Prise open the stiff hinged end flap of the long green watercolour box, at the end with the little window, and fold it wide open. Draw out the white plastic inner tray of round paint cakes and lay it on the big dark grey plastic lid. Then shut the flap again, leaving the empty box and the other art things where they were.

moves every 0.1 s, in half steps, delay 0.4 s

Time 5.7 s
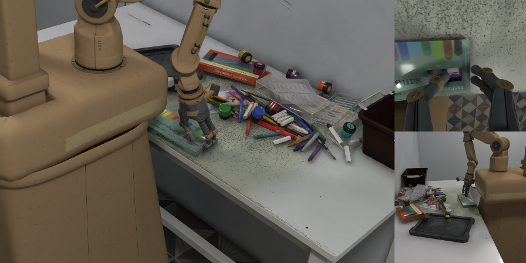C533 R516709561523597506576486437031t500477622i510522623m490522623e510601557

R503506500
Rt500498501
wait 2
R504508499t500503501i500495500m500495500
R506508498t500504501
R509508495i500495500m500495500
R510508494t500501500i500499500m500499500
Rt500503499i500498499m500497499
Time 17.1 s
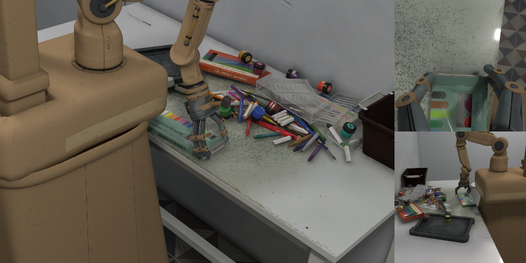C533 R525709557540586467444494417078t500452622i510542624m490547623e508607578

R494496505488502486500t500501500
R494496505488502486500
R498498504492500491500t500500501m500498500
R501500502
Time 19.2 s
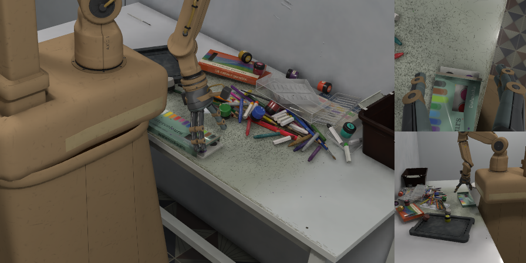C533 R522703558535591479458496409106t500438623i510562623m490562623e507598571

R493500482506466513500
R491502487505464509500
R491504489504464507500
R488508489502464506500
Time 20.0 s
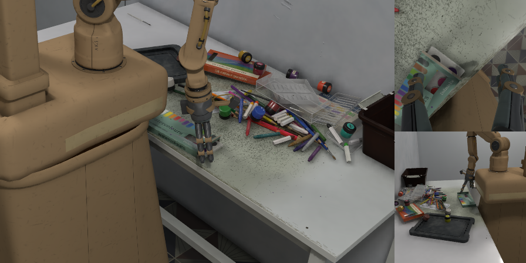C533 R519704551520598504508502400106t500436622i510563623m490563623e507595549

hold
hold
R494518502
R487534503
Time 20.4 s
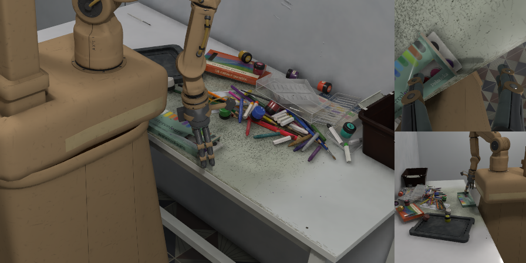C533 R517705550518598508525504403106t500436622i510563623m490563623e507596545

R488528502
R496516498
R500512497
R503510497
R509506495
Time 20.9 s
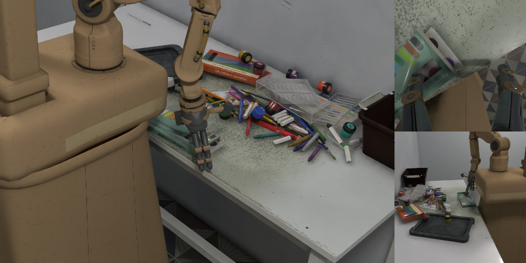C533 R515709550518598508525504403106t500436622i510563623m490563623e509601545

R513504491t500502501
R517502489
R520500486t500504502
R520500486t500505502
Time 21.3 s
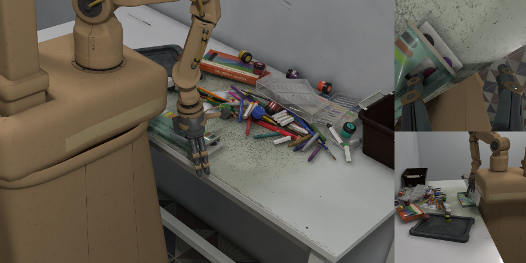C533 R515711549518598509525504403106t500434621i510563623m490563623e509603543

R518500487t500506502
R513496494
R508490501t500505502
R505480503t500504502
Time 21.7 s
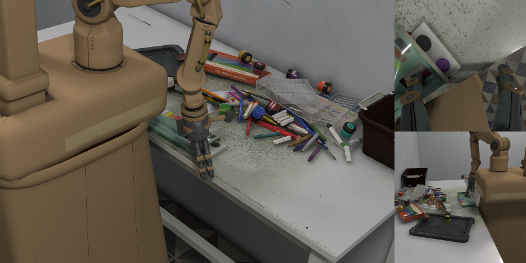C533 R518712547518598509525504403106t500434621i510563623m490563623e508603542

R507474505498502501500t500500501
R505476512499516498500t500498499
R503480519498530494500t500497499
R501484520498536494500
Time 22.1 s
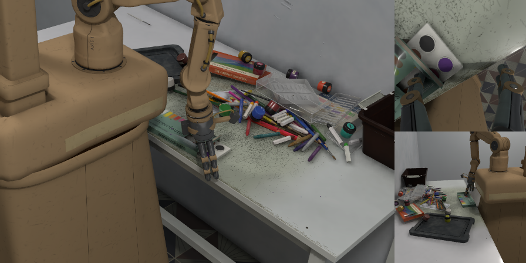C533 R520710546518598508525504403106t500439623i510563623m490563623e508600542

R501488520498536494500
R504492520498536494500
R506494519496536493500
R507498520495536491500
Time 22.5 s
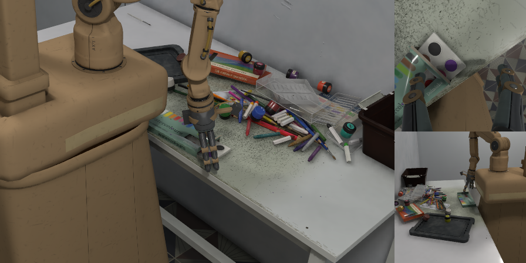C533 R521705548521598504510502401106t500437623i510563623m490563623e507596548

R507502523494536490500
R508502522492536491500
R510502521492534491500
R507504518491534489500
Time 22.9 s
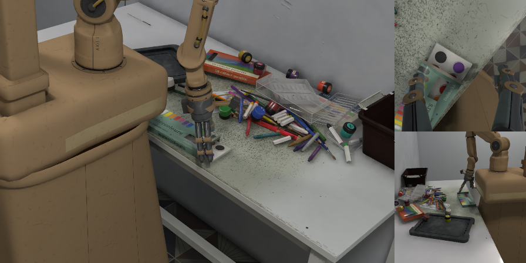C533 R521703552526596495482500402106t500436622i510563623m490563623e508595557

R508508512492532491500
R519516497495522494500
R527528485497512497500
R523532483
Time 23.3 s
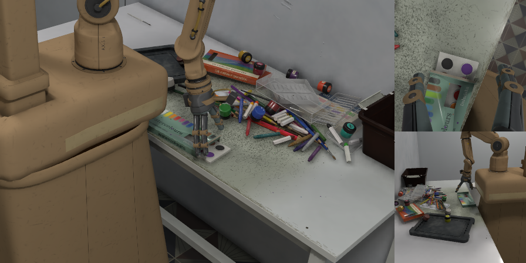C533 R523703557530594482457497410106t500436622i510563623m490563623e507598569

R515530487
R509522495
R503514500
hold
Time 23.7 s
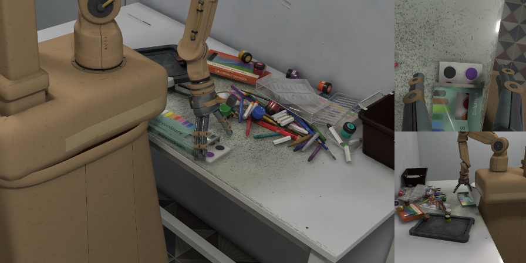C533 R527708556531591474444495417106t500436622i510563623m490563623e510604570

hold
hold
Rt500503500i500497500m500497500
Rt500509500i500492500m500491500
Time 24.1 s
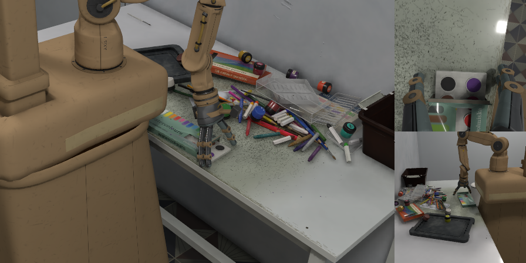C533 R528712555531591474444495417106t500436622i510563623m490563623e511607570

R502500499500502500500t500512500i500489500m500488500
Rt500512500i500490500m500489500
Rt500511500i500490499m500489499
Rt500509500i500490499m500489499
Rt500508500i500490499m500490500
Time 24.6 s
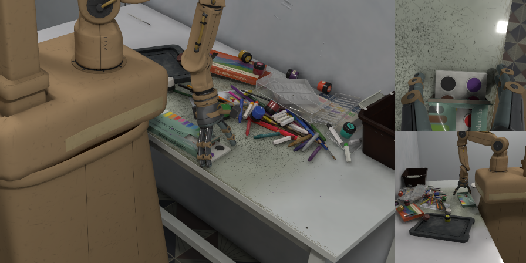C533 R528712555531591474444496417103t500440622i510557624m490557624e511607569

Rt500507500i500495500m500494500
Rt500498501i500499501m500498501
Rt500500501i500498500m500495500
R503500497t500504501i500495500m500492500
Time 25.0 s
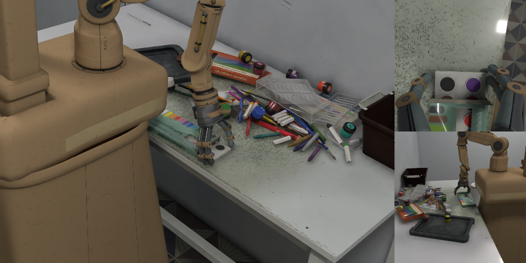C533 R528712555531591474443496418079t500451622i510544623m490544623e511607569

R508500494499500498500t500508501i500493500m500491500
R517500489497500497500m500493500
R524500482496500495500t500513500i500492500m500488500
R533500474495500494500m500487500
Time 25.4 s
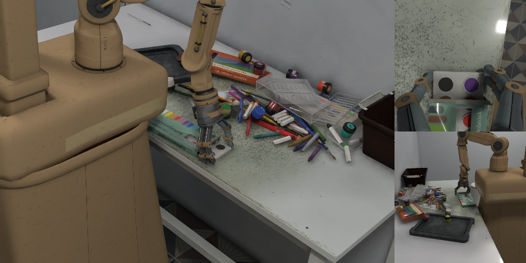C533 R528712554531591474443496418077t500450623i510541623m490543623e511607569

R539500469494500492500i500494499m500486500
R543500464492500491500m500484500
R541500465492500491500t500509500i500499500m500485500
R536500472494500492500t500508500i500501500m500486500
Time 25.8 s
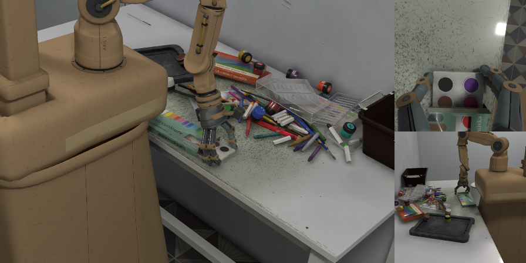C533 R532712551533590472443495418071t500453623i510533623m490543623e512608566

R527500480496500495500t500506500i500503500m500488500
R517500489497500497500t500505500i500503500m500489500
R510500494t500504500i500504500m500490500
R506500498499500498500
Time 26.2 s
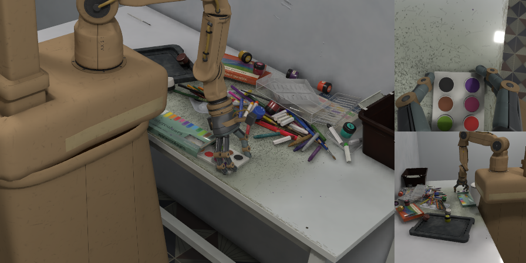C533 R541712544539586468443495418068t500453622i510529623m490543623e513610561

Rm500491500
Rt500505501
R500500500m500491500
Rm500493500
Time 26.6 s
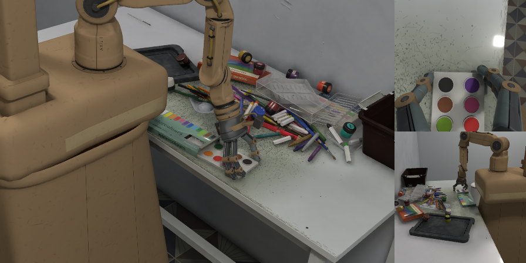C533 R544712541540585466443494418071t500452622i510533623m490543623e513611560

Rt500502500m500498500
R501498502t500500499m500501500
Rt500499500i500502500m500502500
Rt500498500i500503500m500502500
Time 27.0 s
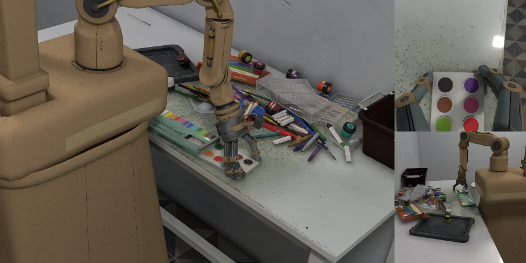C533 R544712541540585466443494418072t500451622i510534623m490542623e513611560

Rt500497500i500504500m500502500
Rt500495500i500508500m500505500
Rt500493500i500516500m500510500
Rt500492500i500517500m500512500
Rt500496500i500514500m500507500
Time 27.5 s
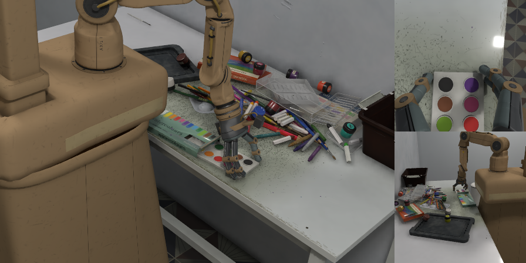C533 R544711541540585466443494418076t500450622i510535623m490544623e513611560

Rt500499501
Rt500501501
Rt500502500
hold
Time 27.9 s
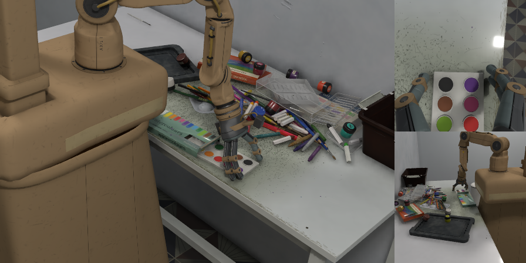C533 R544711541540585466443494418096t500442621i510551623m490555623e513611560

Rt500501500
R500500500
R498498501
R491494508501500502500
R482494516
R468496527
R457498539
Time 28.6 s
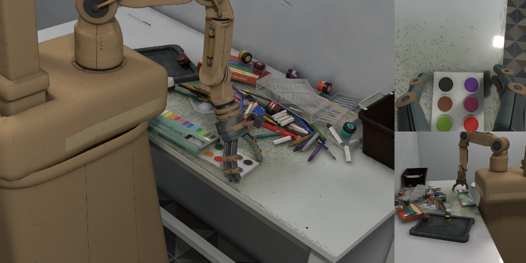C533 R544711541540585466443494418098t500443622i510556623m490556623e513610560

R451500541
R454502539499500498500
R465504530
R476508521
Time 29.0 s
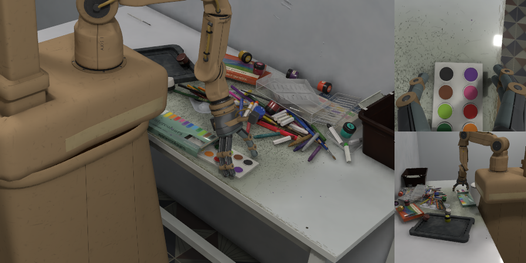C533 R538710546540585466443495418098t500443622i510556623m490556623e512608566

R489510509
R497510503
hold
hold
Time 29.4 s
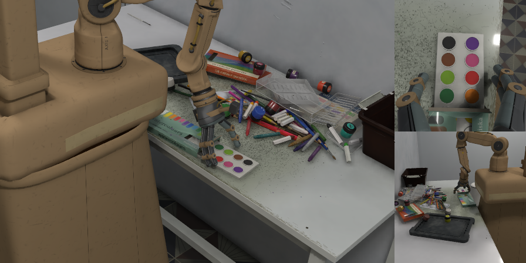C533 R529710553541584466443495418098t500443622i510556623m490556623e510610575

hold
Rt500506500i500494500m500494500
Rt500511500i500488500m500488500
Rt500512500i500488500m500487500
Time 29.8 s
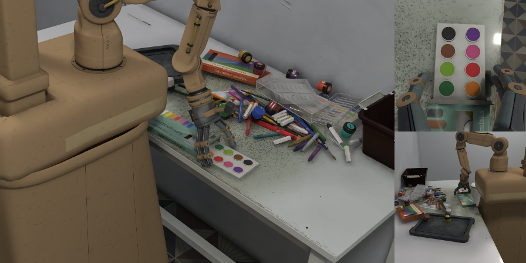C533 R528712554541585466443495418098t500443622i510556623m490556623e510611575

R502502499t500511500i500488500m500487500
Rt500508500i500488500m500487500
Rt500503501i500495500m500499501
Rt500494500i500495500
Rt500499501i500499500m500496501
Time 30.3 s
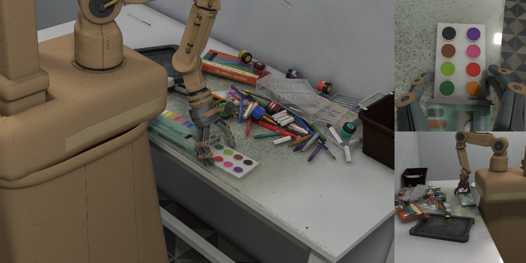C533 R528712554541585466443495418080t500451622i510545623m490546623e510611575

Rt500504501i500496500m500493500
Rt500510501i500494500m500490500
Rt500510500i500494500m500489500
Rt500510500i500494500m500489500
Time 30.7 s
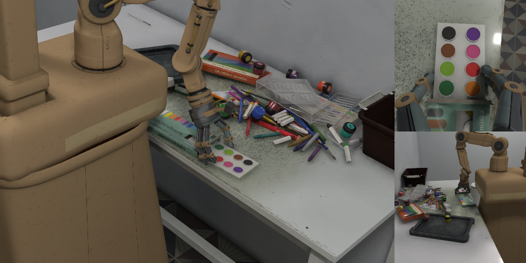C533 R528712554541585466443495418076t500451622i510537623m490545623e510611575

R506502498500498500500
R510500497500496500500m500488500
R516500491
R523498483
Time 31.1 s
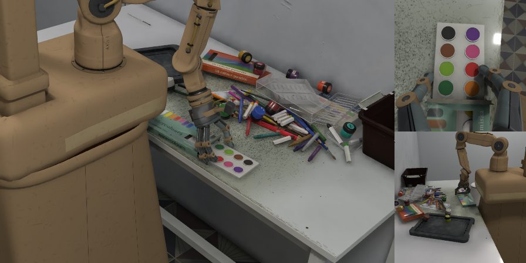C533 R528712554541585466443495418070t500453622i510532623m490544623e510611575

R529498478
R536498472
R540500466
R540500466
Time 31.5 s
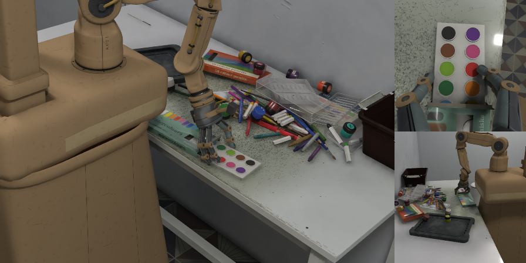C533 R531712553541585466444494417070t500453622i510531623m490543623e511610572

R535496473
R523488483
R513480491
R507472496
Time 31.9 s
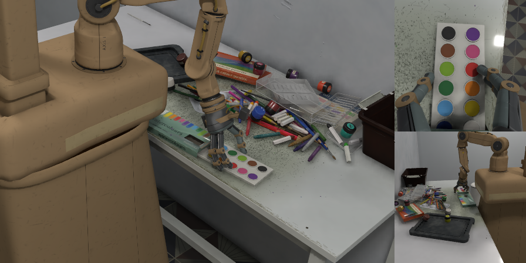C533 R538711546541585467444495417070t500453622i510531623m490543623e513610564

R503462503
R502454509
R502462509
R501482504
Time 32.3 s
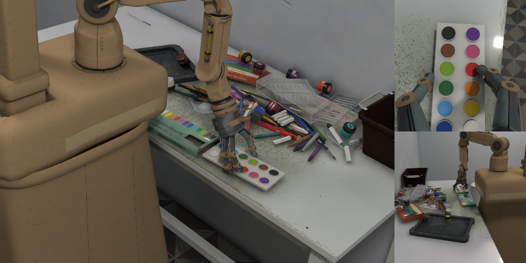C533 R543708543541585467444495417070t500453622i510531623m490543623e512606561

hold
hold
R491486518500496500500
R479474537500494500500
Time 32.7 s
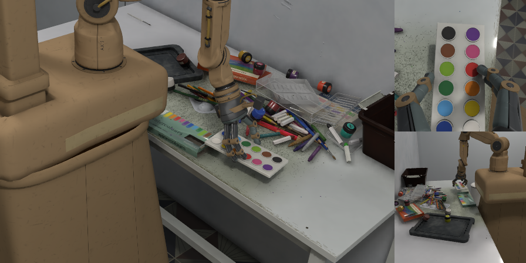C533 R543700544542585467444495417070t500453622i510531623m490543623e509600562

R470472552500490500500
R464476560501486502500
R456480572501480502500
R449484582500476500500
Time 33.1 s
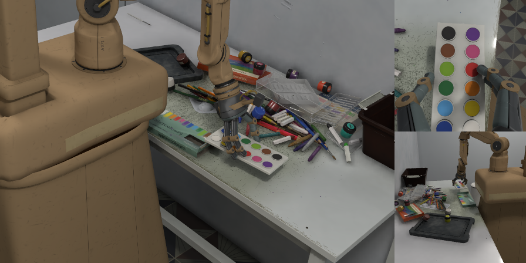C533 R541698547542585467446495416070t500453622i510531623m490543623e508596565

R446490588500472500500
R446494591501470502500
R446498591501470502500
R446500591501470502500
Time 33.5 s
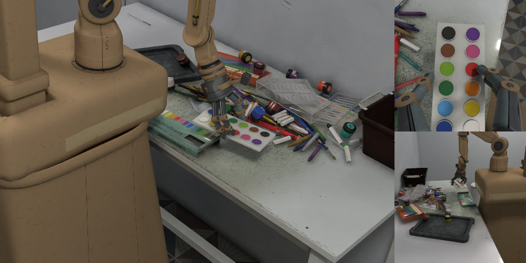C533 R533693561546585473456495410070t500453622i510531623m490543623e501591577

R446500591501468502500
R446500591501468502500
R444502592503468503500
R444502592503468503500
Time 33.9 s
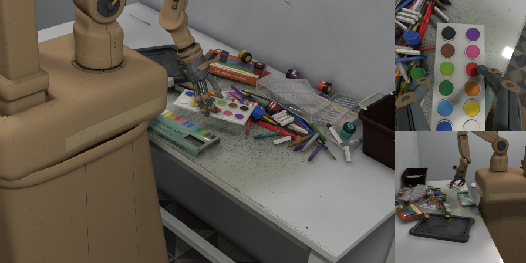C533 R521691581551584483477494403070t500453622i510531623m490543623e490590593

R446500593501466502500
R446500591501468502500
R446500591501468502500
R447500589503468503500
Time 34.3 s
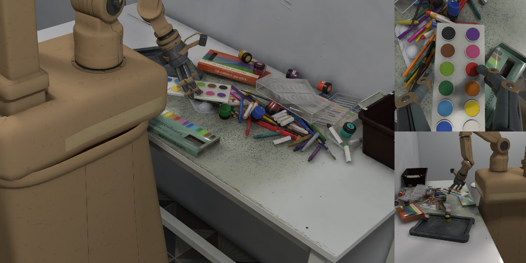C533 R508691601554584495500494400070t500453622i510531623m490543623e475590602

R449500588503468503500
R450500587501468502500
R452504585501470502500
R451508584501474502500
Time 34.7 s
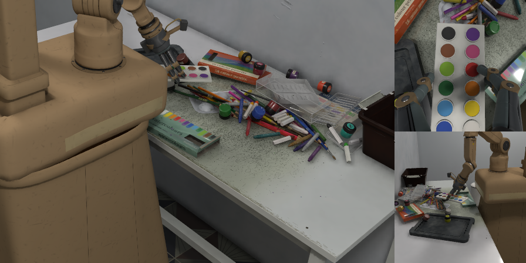C533 R496691621553584507523494403070t500453622i510531623m490543623e463591606

R452512580501476502500
R456514574501476502500
R462514566501480502500
R470514557501486502500
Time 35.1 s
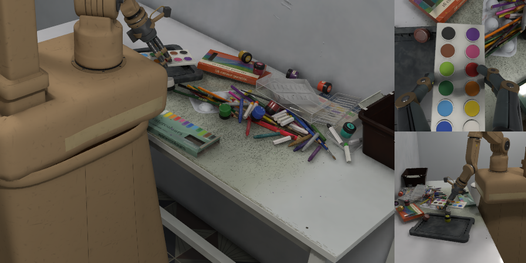C533 R485692639550584518544494410070t500453622i510531623m490543623e456596609

R475516548
R481516537
R488510520
hold
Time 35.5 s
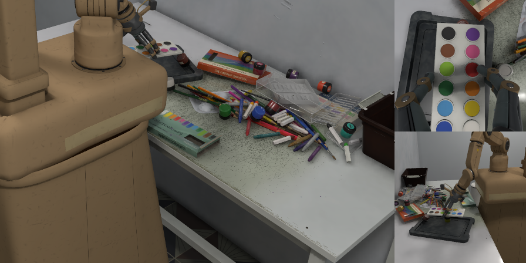C533 R475695655547585525556493418070t500453622i510531623m490543623e451603612

hold
hold
R503500500501500502500
R501504502
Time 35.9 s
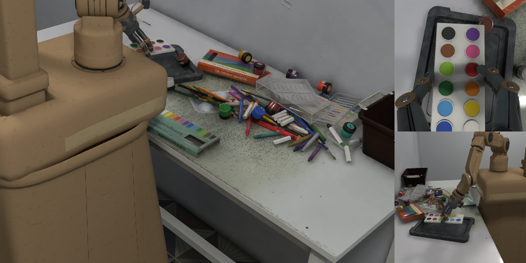C533 R472698661546585526558493419070t500453622i510531623m490543623e450608613

R496518508
R495534515500502500500
R496542511
R500544503
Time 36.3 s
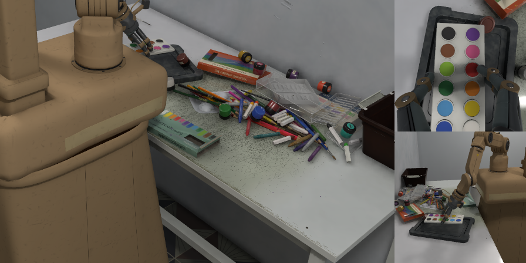C533 R472698661546585527558494419070t500453622i510531623m490543623e450608613

R502534499
R502520499
R502510499
R502506499
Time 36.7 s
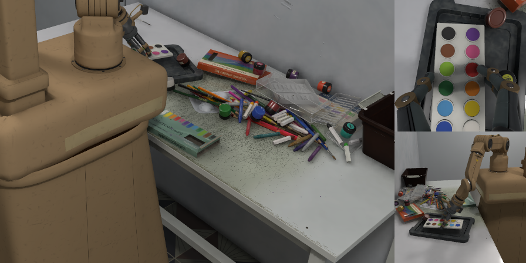C533 R471706664546585526557494418070t500453622i510531623m490543623e449618615

hold
hold
hold
hold
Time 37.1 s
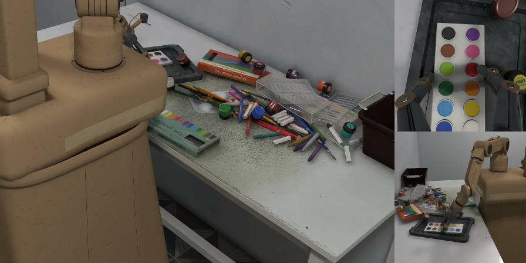C533 R471710664546585526557494418070t500453622i510531623m490543623e449621615

hold
R503498497
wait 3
Rt500505500i500498499m500494500
R502498499t500499500i500499500m500500501
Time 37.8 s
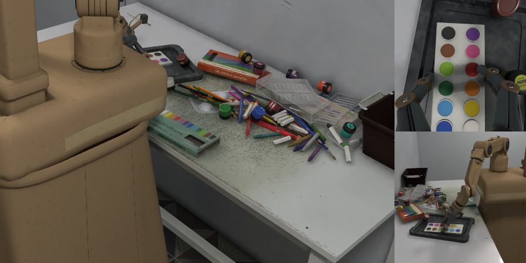C533 R471710663546585526557494418070t500453622i510531623m490543623e449621615

Ri500501500m500501500
R502498499t500499500i500502500m500502500
R502496499t500498500i500503500m500502500
R502494499t500497500i500504500m500503500
R502484499t500493500i500513500m500508500
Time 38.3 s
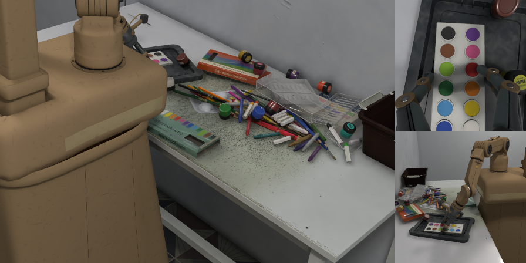C533 R471710663546585526557494418071t500452622i510531623m490544623e449620615

R502470499t500496500i500517500m500506500
R502456499t500499500m500503500
R502450499t500502500m500499500
R503466497t500502500m500499500
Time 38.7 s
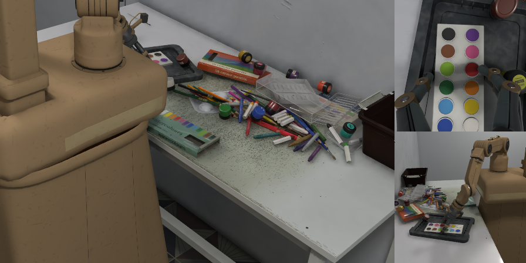C533 R471709663546585526557494418076t500450622i510534623m490547623e449619615

Ri500501500
Rt500501500
hold
R503496497t500503500i500497500m500497500
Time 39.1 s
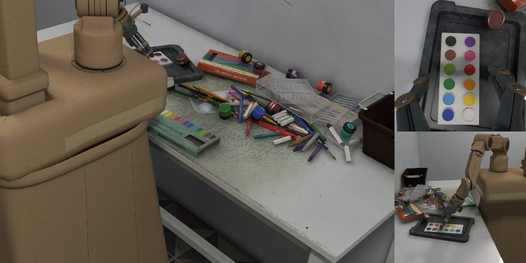C533 R471700663546585527557495418088t500448622i510550623m490551623e449610614

R514480486t500509500i500492500m500492500
R525466471501498502500t500512500i500488500m500488500
R536468456500498503500i500488500m500488500
R544480444500496503500t500507500i500488500m500488500
